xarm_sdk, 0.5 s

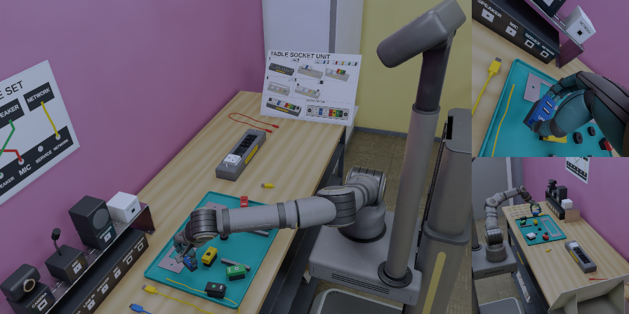R 452 379 83, 0 0 -100, 90 -43 0, 44, tips 13 12 104, 18 68 105, 3 69 105. Base. Camera -57 965 900, 40 -73 -56, -90 -43 -10
arm.set_servo_cartesian([452.0, 378.8, 83.5, 180.0, -0.1, 64.4])
arm.set_gripper_position(460)
arm.move_thumb(12.6, 12.1, 104.4)
arm.move_index(18.1, 68.0, 105.4)
arm.move_middle(3.2, 68.6, 105.3)
base.move(0.0, 0.0, 0.0)

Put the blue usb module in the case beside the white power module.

arm.set_servo_cartesian([481.6, 235.6, 107.3, 180.0, -0.1, 71.2])
arm.set_gripper_position(307)
arm.move_thumb(13.5, 28.6, 101.9)
arm.move_index(17.5, 56.6, 103.9)
arm.move_middle(3.1, 63.2, 104.2)
base.move(0.0, 0.1, 0.0)
